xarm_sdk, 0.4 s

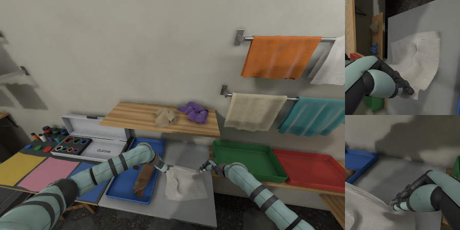R 472 -84 125, -16 70 -70, 98 5 -18, 0, tips 12 38 105, 18 42 105, 3 40 105. L 461 121 126, 53 3 -85, 36 90 25, 0, tips 9 -46 102, 17 -34 102, 2 -46 109. Base. Head 9 36. Camera 85 13 770, 80 12 -59, 15 -99 0
right.set_servo_cartesian([471.5, -83.9, 125.4, -165.9, -44.0, 83.2])
right.set_gripper_position(0)
right.move_thumb(11.9, 38.3, 104.9)
right.move_index(18.4, 41.8, 105.4)
right.move_middle(3.0, 40.4, 104.8)
left.set_servo_cartesian([461.3, 120.6, 126.3, 163.4, 27.9, 150.5])
left.set_gripper_position(0)
left.move_thumb(9.3, -45.6, 101.9)
left.move_index(17.0, -33.6, 102.1)
left.move_middle(1.7, -46.3, 108.8)
base.move(0.0, 0.0, 0.0)
head.move(8.5, 35.6)

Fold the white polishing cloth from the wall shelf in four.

right.set_servo_cartesian([492.6, -87.9, 120.0, -166.7, -45.3, 83.3])
right.move_thumb(16.7, 70.0, 88.5)
right.move_index(15.1, 21.2, 94.3)
right.move_middle(4.4, 30.6, 99.1)
left.set_servo_cartesian([480.7, 119.1, 119.7, 161.5, 29.2, 148.9])
left.move_thumb(16.3, -66.9, 89.7)
left.move_index(14.7, -21.2, 94.6)
left.move_middle(4.9, -28.3, 99.1)
base.move(0.1, 0.0, 0.0)
head.move(8.5, 35.7)
